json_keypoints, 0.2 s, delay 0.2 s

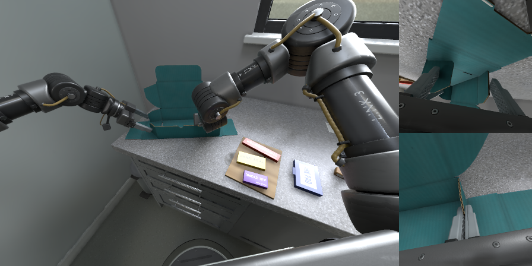R 612 -106 40, 78 -4 -62, -5 -100 0, 2. L 627 156 38, 15 -69 -71, 98 21 0, 92. Base. Head -8 44. Camera 129 -12 425, 71 -10 -69, -14 -99 0
{"right": {"points": [518.2, -101.4, 114.6, 612.7, -95.1, 40.0, 611.5, -117.2, 40.0]}, "left": {"points": [608.3, 238.9, 123.4, 681.3, 168.3, 38.4, 571.8, 144.5, 37.9]}, "base": [0.0, 0.0, 0.000], "head": [-0.141, 0.770]}

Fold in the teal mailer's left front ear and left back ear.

{"right": {"points": [519.3, -99.8, 105.3, 614.9, -94.6, 32.2, 614.1, -114.6, 32.5]}, "left": {"points": [602.8, 230.3, 121.5, 648.1, 149.5, 36.8, 575.0, 142.4, 36.4]}}
